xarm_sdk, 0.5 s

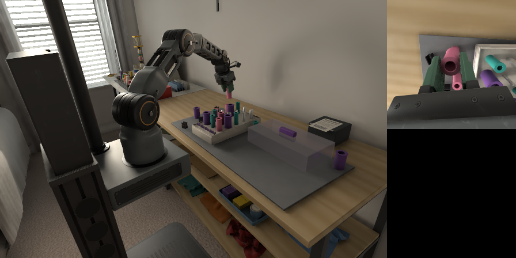R 670 216 157, 35 4 -94, 11 -99 0, 28. Base. Camera -175 -673 510, 50 75 -43, 81 -59 -8
arm.set_servo_cartesian([670.5, 216.1, 156.7, -180.0, -20.3, 6.4])
arm.set_gripper_position(249)
base.move(0.0, 0.0, 0.0)

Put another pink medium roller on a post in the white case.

arm.set_servo_cartesian([643.6, 103.1, 171.8, -180.1, -20.0, 6.4])
arm.set_gripper_position(197)
